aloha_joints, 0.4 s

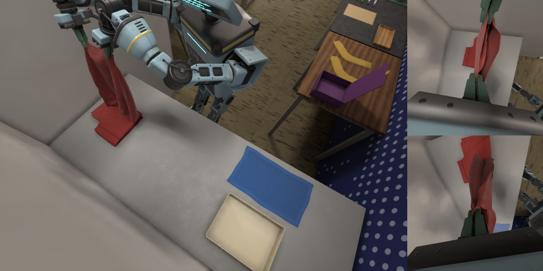R joints 114 28 -64 56 -80 106 -79, 566 -204 1318, 10 38 -92, -89 -38 -26, 3. L joints 114 -5 -60 63 74 -104 -5, 507 -78 1325, 36 -19 -92, -89 -37 -27, 4. Torso joints 510. Base. Camera 547 675 1907, -27 -33 -90, -83 56 4
[1.991, -0.083, -1.040, 1.106, 1.291, -1.821, -0.081, 0.03, 1.985, 0.484, -1.125, 0.981, -1.401, 1.856, -1.378, 0.03, 0.510, 0.000, 0.000, 0.000]

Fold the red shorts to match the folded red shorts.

[1.987, -0.071, -1.036, 1.122, 1.294, -1.825, -0.078, 0.00, 1.988, 0.478, -1.127, 0.982, -1.403, 1.856, -1.371, 0.04, 0.510, -0.002, 0.004, 0.018]
